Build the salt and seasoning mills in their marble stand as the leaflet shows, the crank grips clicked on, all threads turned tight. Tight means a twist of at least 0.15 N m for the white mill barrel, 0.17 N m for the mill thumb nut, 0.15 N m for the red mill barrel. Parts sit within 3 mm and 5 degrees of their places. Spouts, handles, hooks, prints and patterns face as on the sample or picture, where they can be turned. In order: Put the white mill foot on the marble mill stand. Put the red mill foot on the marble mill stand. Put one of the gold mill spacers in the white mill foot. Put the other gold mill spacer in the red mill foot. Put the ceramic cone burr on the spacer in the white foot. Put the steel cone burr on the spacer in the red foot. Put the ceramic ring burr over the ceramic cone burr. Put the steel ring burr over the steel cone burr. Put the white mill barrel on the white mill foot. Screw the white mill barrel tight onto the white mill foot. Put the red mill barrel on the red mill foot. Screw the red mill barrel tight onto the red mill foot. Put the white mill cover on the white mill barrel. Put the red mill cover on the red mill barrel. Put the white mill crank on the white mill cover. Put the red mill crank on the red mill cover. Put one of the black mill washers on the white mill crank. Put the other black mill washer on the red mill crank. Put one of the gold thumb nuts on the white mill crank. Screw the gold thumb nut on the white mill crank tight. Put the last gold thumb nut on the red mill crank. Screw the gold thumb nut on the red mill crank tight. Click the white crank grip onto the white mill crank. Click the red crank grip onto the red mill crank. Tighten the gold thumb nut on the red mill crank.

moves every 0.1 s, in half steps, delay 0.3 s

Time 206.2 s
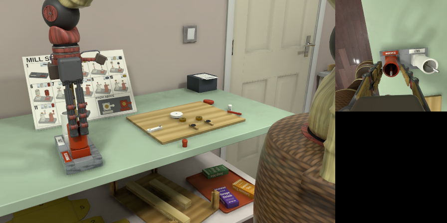C520 R435571424500600500438500578058e518440402

R502496500500382502500
R502496500500382500500
R504496501500382500500
R504496499500380500500
R504496499500380502500
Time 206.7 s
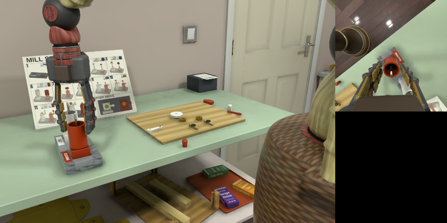C520 R435571423500600499401500486058e518440402

R502496498500406502500
R502496498500452500500
R504496499500486500500
hold
hold
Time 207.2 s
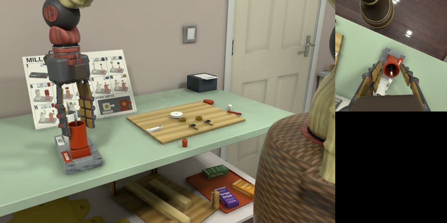C520 R435571424500600500453500412058e518440402

hold
R502496500500500500487
hold
hold
hold
